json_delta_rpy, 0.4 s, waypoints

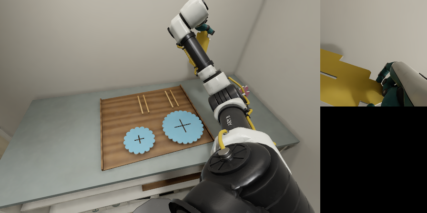R 422 -722 428, -28 -81 -51, 94 -33 0, 26, tips 16 19 107, 16 76 107, 7 45 63, -10 43 56, -22 42 51. Base. Head -45 45. Camera 59 -64 678, 49 -50 -71, -71 -71 0

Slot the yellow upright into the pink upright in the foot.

{"arm": {"position": {"x": -8.8, "y": 0.4, "z": 2.7}, "rotation": {"roll": 0.0, "pitch": -0.2, "yaw": 0.1}, "grip": 0.12, "thumb": {"thumb_x": 1.4, "thumb_y": 16.4, "thumb_z": -5.0}, "index": {"index_x": 2.9, "index_y": -17.6, "index_z": -6.5}, "middle": {"middle_x": 0.0, "middle_y": 0.0, "middle_z": -0.1}, "ring": {"ring_x": -0.1, "ring_y": -0.2, "ring_z": 0.5}, "little": {"little_x": 0.5, "little_y": -0.3, "little_z": 0.8}}, "base": {"forward": -54.8, "left": 1.4, "turn_left": -10.7}, "head": {"pan": 0.1, "tilt": 0.0}}
